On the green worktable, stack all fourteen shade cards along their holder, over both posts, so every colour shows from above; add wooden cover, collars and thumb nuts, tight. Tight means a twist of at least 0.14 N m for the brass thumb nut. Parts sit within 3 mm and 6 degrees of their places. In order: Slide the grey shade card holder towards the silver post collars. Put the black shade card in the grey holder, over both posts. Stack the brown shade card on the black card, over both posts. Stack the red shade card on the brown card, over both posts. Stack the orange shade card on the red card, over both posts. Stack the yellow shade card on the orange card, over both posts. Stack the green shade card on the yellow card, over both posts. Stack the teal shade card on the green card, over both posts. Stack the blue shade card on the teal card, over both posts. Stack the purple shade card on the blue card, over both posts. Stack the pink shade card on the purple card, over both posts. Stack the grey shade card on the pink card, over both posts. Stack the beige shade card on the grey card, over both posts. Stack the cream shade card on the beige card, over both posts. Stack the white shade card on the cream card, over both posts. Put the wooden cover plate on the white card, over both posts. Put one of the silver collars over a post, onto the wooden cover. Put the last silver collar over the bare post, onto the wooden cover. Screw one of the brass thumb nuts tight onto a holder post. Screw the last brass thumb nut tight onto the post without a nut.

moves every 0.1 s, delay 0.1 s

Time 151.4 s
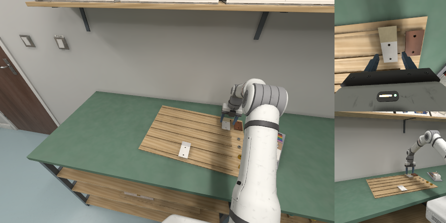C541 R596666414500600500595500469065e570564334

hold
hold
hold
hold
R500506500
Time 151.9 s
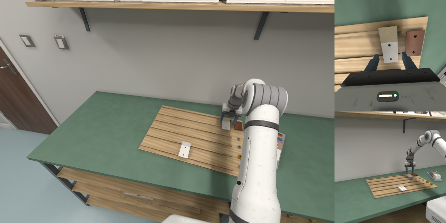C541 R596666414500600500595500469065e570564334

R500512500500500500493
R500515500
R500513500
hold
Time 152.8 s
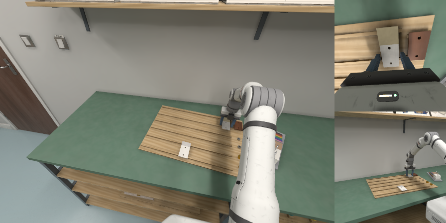C541 R596672414500600500595500469055e570567336

hold
hold
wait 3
R500491500
R501479499
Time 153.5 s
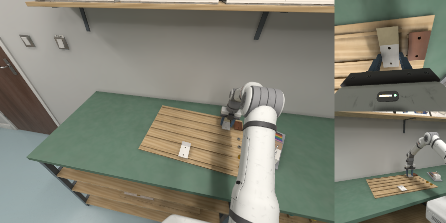C541 R596672414500600500595500469049e570567336

R502463497500502500500
R505453493500504500500
R515457478500506500500
R527470462499509500500
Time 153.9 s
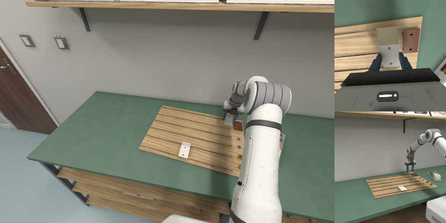C541 R597658413500600500594500466049e569560331

R535485452499510501500
R537496449500510500500
R538501447500510500500
R539501447499509500500
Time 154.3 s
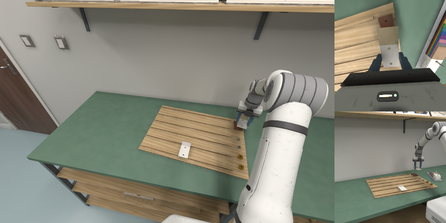C541 R610650394500600500589500454049e574548319

R539501448499509500500
R538501449500509499500
R535502451500507499500
R531503456499506500500
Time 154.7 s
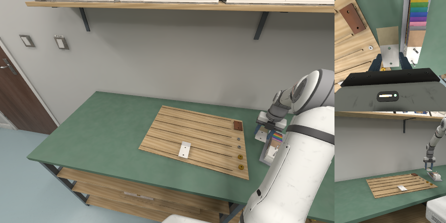C541 R627651372500600501581501442049e581542306

R524504468499504500500
R515504479499502500500
R507502490
R502500497
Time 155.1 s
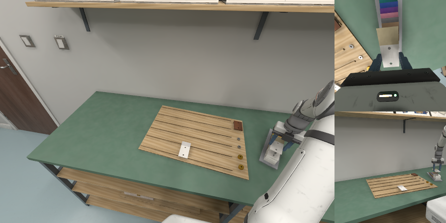C541 R638652357500600500578500437049e585540300

hold
hold
R500500500500501500500
R500502500
R500503501
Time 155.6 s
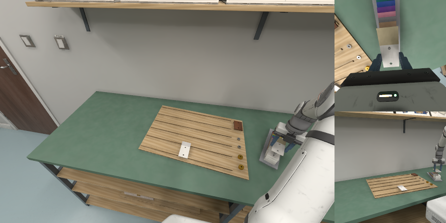C541 R638652356500600500577500437049e586540300

R500504500
R500505500
R500505500
R500505500
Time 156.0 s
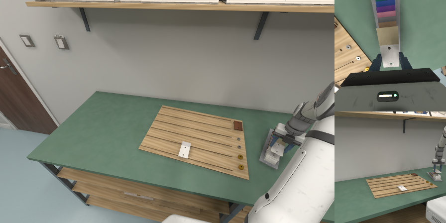C541 R638654356500600500577500436049e586541301

R500505500
R500505500
R500505500
R500505500
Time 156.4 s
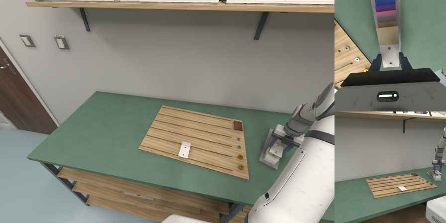C541 R638657357500600500577500436049e587542301

R500505500
R500505500
R500505500
R500505500
